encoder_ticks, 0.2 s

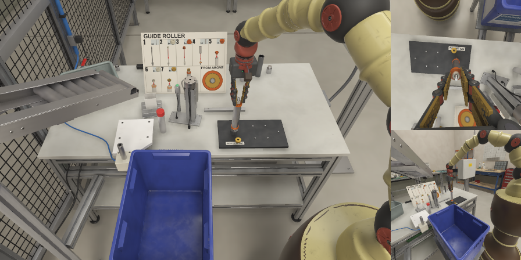R joints 13 28 31 69 0 52 15, 685 -145 224, -1 0 -100, 46 89 0, 24. Torso joints 242. Base. Camera 94 448 976, 55 -36 -75, -56 -83 -1
2192,2364,2406,2836,2051,2637,2213,24,242,0,0,2048

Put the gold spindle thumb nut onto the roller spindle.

2192,2364,2406,2836,2052,2637,2213,34,242,0,0,2048
